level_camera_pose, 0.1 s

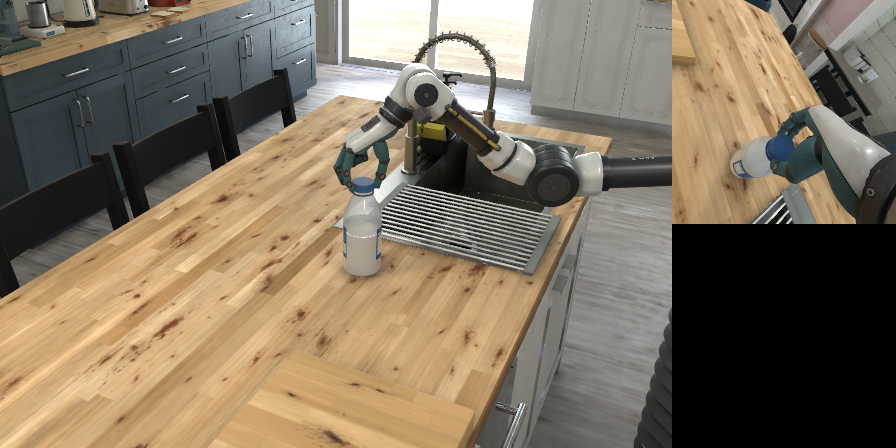R 52 589 1260, -2 100 0, -98 -2 -19, 37, tips 15 20 124, 24 72 125, 6 73 124, -10 43 56, -22 42 51. Camera 1710, 0 48 88, 100 1 0
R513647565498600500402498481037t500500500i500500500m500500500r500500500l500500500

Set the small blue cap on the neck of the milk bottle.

R513651565500600500400500508022t504534489i498485496m500484495
